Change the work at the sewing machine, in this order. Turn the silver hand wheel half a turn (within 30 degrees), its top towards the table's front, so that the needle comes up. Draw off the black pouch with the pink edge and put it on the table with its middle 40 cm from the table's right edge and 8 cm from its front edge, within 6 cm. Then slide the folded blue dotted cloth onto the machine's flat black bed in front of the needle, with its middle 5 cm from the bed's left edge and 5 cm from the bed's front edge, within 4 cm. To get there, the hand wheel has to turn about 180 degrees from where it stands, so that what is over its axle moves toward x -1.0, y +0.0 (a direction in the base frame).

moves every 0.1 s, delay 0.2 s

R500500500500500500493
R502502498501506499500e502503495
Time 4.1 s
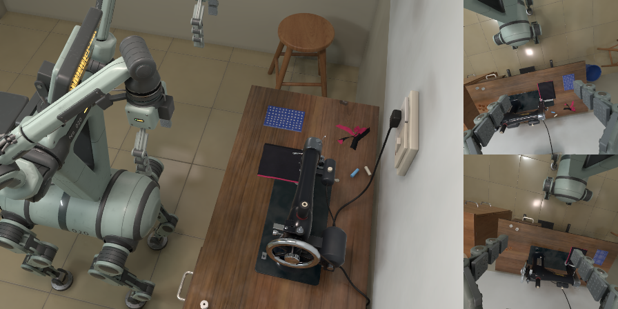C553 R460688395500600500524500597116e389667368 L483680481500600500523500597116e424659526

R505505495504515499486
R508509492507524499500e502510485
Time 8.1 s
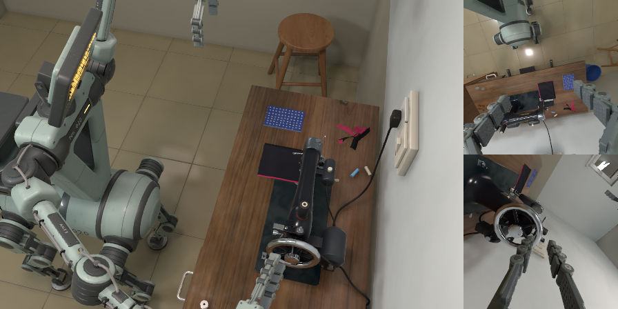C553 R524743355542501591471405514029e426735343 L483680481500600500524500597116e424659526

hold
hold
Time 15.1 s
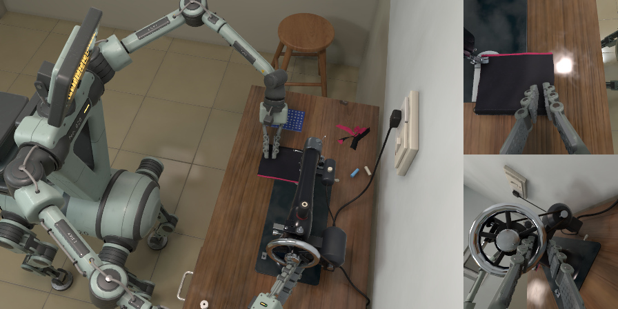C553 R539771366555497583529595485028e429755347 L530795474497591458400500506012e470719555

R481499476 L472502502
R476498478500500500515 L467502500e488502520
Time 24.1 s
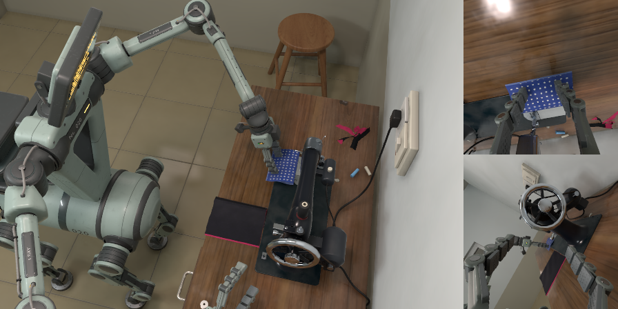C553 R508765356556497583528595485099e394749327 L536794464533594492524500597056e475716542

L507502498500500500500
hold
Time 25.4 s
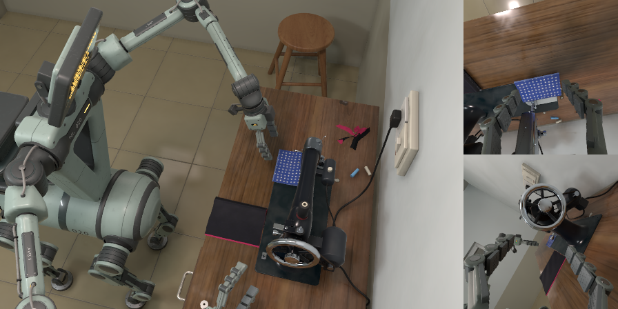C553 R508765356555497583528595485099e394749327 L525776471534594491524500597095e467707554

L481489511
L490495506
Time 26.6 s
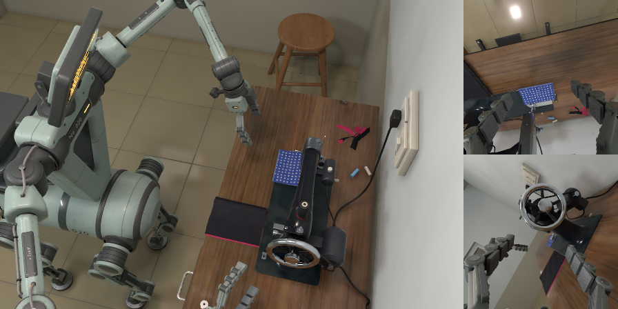C553 R508765356556497583528595485099e394749327 L515770477533594492524500597110e462706560

done
